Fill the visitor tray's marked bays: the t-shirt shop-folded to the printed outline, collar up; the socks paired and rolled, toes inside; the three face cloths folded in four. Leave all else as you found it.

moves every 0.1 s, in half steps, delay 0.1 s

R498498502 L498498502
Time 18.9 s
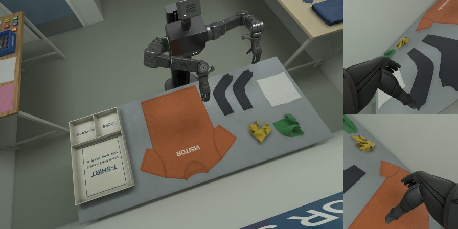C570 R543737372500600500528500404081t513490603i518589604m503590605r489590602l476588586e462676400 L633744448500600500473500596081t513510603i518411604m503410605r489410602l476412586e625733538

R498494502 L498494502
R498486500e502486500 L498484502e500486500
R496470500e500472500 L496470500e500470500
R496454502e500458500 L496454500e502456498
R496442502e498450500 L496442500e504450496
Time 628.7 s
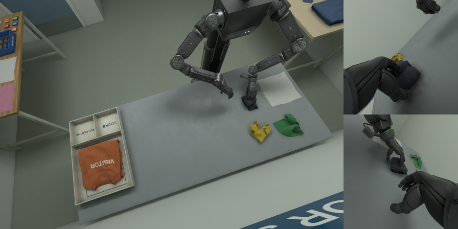C570 R588772389500600500596500471046t513511604i518569606m503568605r490569602l477571592e497710418 L637790392498592461505539592049t512491605i517430605m503429605r489429602l476427592e698715446

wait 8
L500498498498498500500t500493500i500506500m500506500r500506500l500506500
L499498494496496500500t500488500i500512500m500511500r500511500l500511500
L499500492496494500500t500487500i500512500m500512500r500512500l500511500
L499500492496494500500t500489500i500512500m500512500r500513500l500511500
L501500494496494500500t501493498i500504499m500502499r500506500l500506500
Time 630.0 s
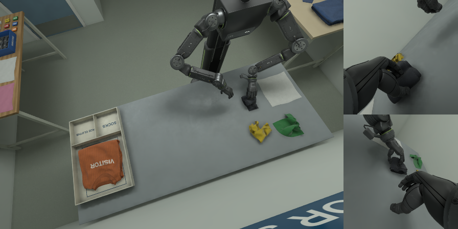C570 R588772389500600500596500471046t513511604i518569606m503568605r490569602l477571592e497710418 L636790391499592460503540591031t512482605i517439605m503438605r489439602l476437592e697715446

L501498494496494500500t503476492i500513497m500507498r500506500l501506500
L499498494500496500500t505463481i499520492m500511495r500504500l501505500e499512508
L499498494502496500500t505464479i499521491m500513495e501512510
L502498496504496500500t504471481i499520491r500504499l500503500
L502496496506496501500t504474485i501521492m501509497l500502500
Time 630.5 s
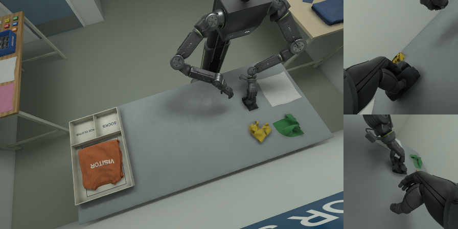C570 R588772389500600500596500471046t513511604i518569606m503568605r490569602l477571592e497710418 L636790389500591459499541591005t514464601i515446604m503447604r489447603l477447592e696718447

L501496494506496501500t503478487i504520493l500502500
L501494494506496499500t503480490i504519494m501508498r500503500l500502500
L502494496504494500500t502484492i504517494r500503500l500503500
L500494498504496500500t500489496i502515496m500506499r500503500
Lt499494498i501512497m500505499r501503500l500502500
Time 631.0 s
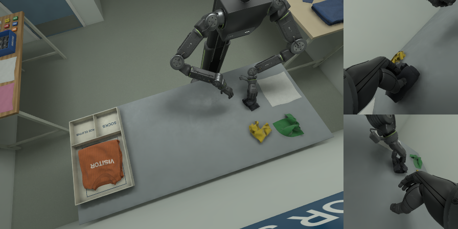C570 R588772389500600500596500471046t513511604i518569606m503568605r490569602l477571592e497710418 L637789388501593462497538593004t515463601i516446605m503448604r489450602l477449592e696717447

L500496500502498500500t498497499i501509497m500504499l500502500
Lt498498500i500508498r500503500l500502500
Lt498499500i500506498m500502499
Lt498499500i500504499m500501500
Lt498499500
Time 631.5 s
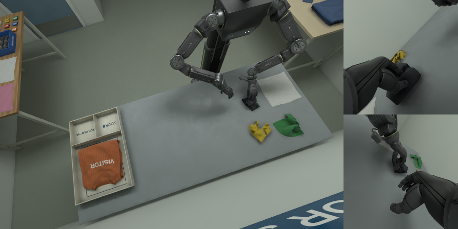C570 R588772389500600500596500471046t513511604i518569606m503568605r490569602l477571592e497710418 L637789387502593464495536593008t515470604i518449605m503450605r489454603l477453592e696717446

Lt498500500i500502500
hold
Lt498500500
hold
Lr501501499
Ll500501500
hold
Lr500501500
hold
Li500501500
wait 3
L500496500504500502500
L502492498510500501500
L502488496516498502500
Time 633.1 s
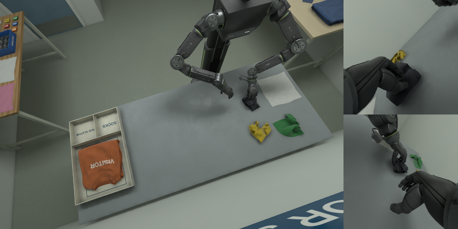C570 R588772389500600500596500471046t513511604i518569606m503568605r490569602l477571592e497710418 L637789387502594465494535594009t513472604i518450606m503450605r490455602l477454592e696717446

L503486494520496502500
L503484492524494502500
L505482489526494501500
L503482488528496501500e497462474
L503482488528496501500e495460472
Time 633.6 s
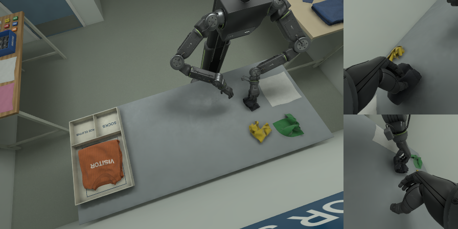C570 R588772389500600500596500471046t513511604i518569606m503568605r490569602l477571592e497710418 L637786386501598480491520598009t513472604i518450606m503450605r490455602l477454592e697712443

L505482487528496503500
L507484485528496503500
L507484485528496503500
L505484485528496503500
L504484483528496503500
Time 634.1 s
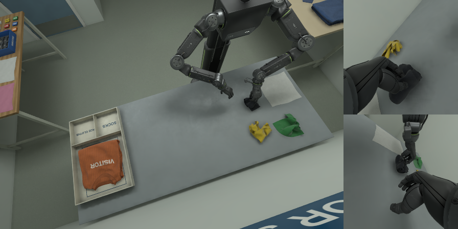C570 R588772389500600500596500471046t513511604i518569606m503568605r490569602l477571592e497710418 L638783383499600503488497599009t513472604i518450606m503450605r490455602l477454592e696704438

L506486483528496503500
L508490481529496505500
L508490481529496505500
L508494479529494505500
L510496479528494503500e472488477
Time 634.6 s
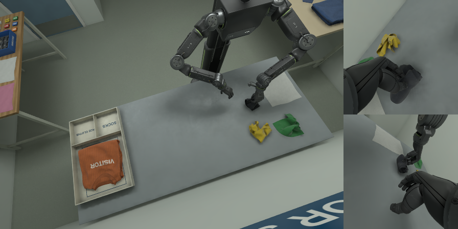C570 R588772389500600500596500471046t513511604i518569606m503568605r490569602l477571592e497710418 L640780379496597525485474596009t513472604i518450606m503450605r490455602l477454592e693699434

L510496475526494503500e470494479
L511496473526496503500e468498481
L511498473527496505500e464504481
L512500475527496505500
L512500475522494504500
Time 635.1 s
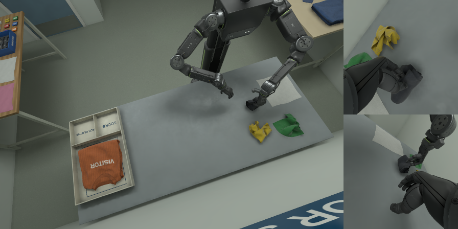C570 R588772389500600500596500471046t513511604i518569606m503568605r490569602l477571592e497710418 L642780374491589545483454587009t512472604i518450606m503450605r490455602l477454592e686698429

L510500477518494504500
L510504477516496502500
L510508479514496503500
L510512481512496503500
L508512483510496503500
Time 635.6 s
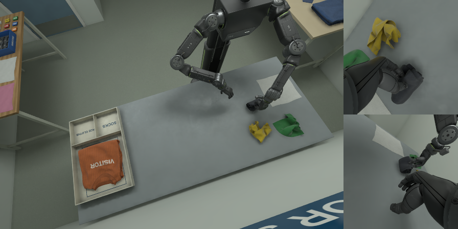C570 R588772389500600500596500471046t513511604i518569606m503568605r490569602l477571592e497710418 L644781368487581557481442579009t512472604i518450606m503450605r490455602l477454592e677701426

L507512487508498501500
L505510493506498501500
L504504498
hold
hold
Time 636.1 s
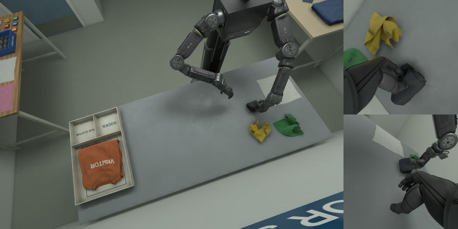C570 R588772389500600500596500471046t513511604i518569606m503568605r490569602l477571592e497710418 L645783366484578561481437575009t512472604i518450606m503450605r490456602l477454592e668705424

hold
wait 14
L502498502492500499500t500499500
L502496500483500496500t500508502i500491502m500491502r499490503l498490502
L504496500477500494500t500526502i500474502m500477503r499470503l497475501
L502496500475500494500t500536499i500464499m500466501r500458500l499464496
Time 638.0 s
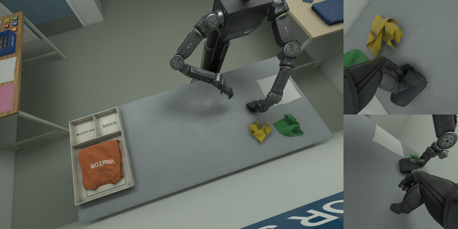C570 R588772389500600500596500471046t513511604i518569606m503568605r490569602l477571592e497710418 L645783365486581556480442579017t512475606i518446607m503446606r489451604l476449593e671704424

L502496500473500495500t500531497i500470497
L502496500473500495500m500480497r501482497
L502496500475500494500r500493498l502491495e529484507
L500496500475500494500
L500496500475500494500r500498499
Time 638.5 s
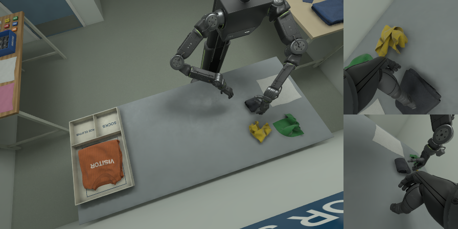C570 R588772389500600500596500471046t513511604i518569606m503568605r490569602l477571592e497710418 L645783364490591540478459589081t512510603i518413605m503411605r489411603l476416588e680701427

L502498502475500494500
L502496502475500494500
L502498502478500496500
L500496502484500498500
hold
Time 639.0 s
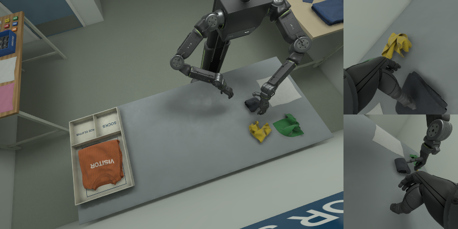C570 R588772389500600500596500471046t513511604i518569606m503568605r490569602l477571592e497711418 L646783363494597522476477594081t512511603i518412605m503410605r489410602l477415587e685699428

hold
L500500502
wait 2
L502496504498500498500
L502492504496500498500
L502488504494500499500
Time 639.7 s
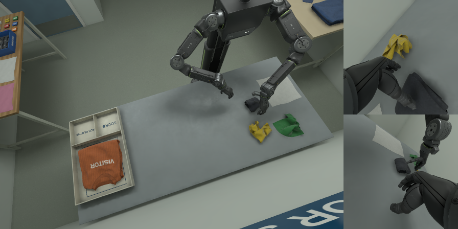C570 R588772389500600500596500471046t513511604i518569606m503568605r490569602l477571592e497711418 L645783363495598520476479595081t512511603i518412605m503410605r489410602l477415587e685699429

L500486504492498499500
L499484506492498499500
L499484506490498497500
L499484508490498497500e506486499
L499484508490498497500e506490501
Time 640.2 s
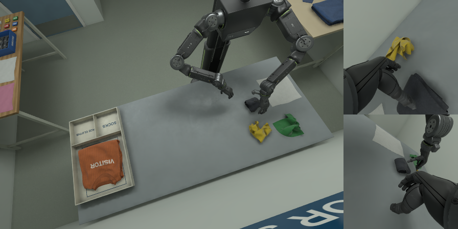C570 R588772389500600500596500471046t513511604i518569606m503568605r490569602l477571592e497711418 L645780363496599515475485596081t512511603i518412605m503410605r489410602l477415587e687698429

L497484510490498499500e508492503
L497486514490498499500
L496488518490498497500
L496490522492498497500
L494490525492498497500
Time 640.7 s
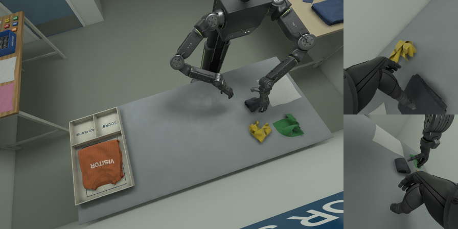C570 R588772389500600500596500471046t513511604i518569606m503568605r490569602l477571592e497710418 L645777365498600506473493596081t512511603i518412605m503410605r489410602l477415587e690696430

L494492525492498497500
L494492521492500499500
L496494517
L497496512
hold
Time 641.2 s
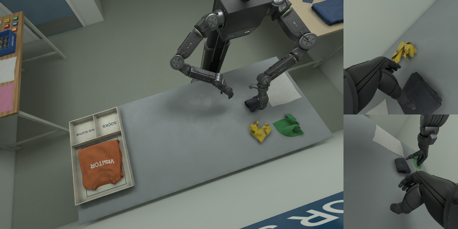C570 R588772389500600500596500471046t513511604i518569606m503568605r490569602l477571592e497710418 L644775369499600500472499596081t512511603i518412605m503410605r489410602l477415587e692696432

hold
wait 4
Li500497499
Lt501506498i500491496m500496498r500498499
Lt500513493i500485492m500489494r500492496l499495497
Lt499517489i500481487m500486491r500488493l498487491
